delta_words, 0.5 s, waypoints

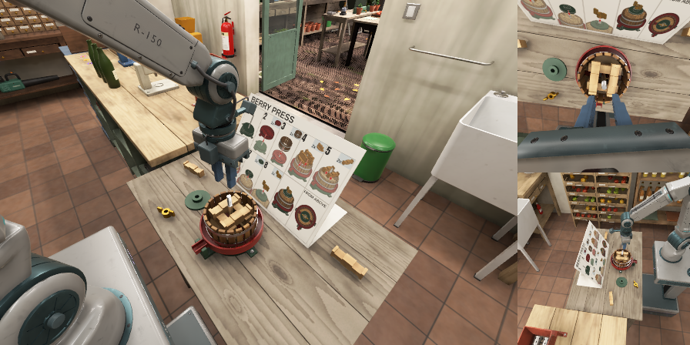R -76 365 382, 0 100 0, 82 0 -58, 27. Base. Camera 582, 0 67 74, 100 0 0

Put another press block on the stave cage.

R right 87 down 6 near 25 ccw 22 open 15
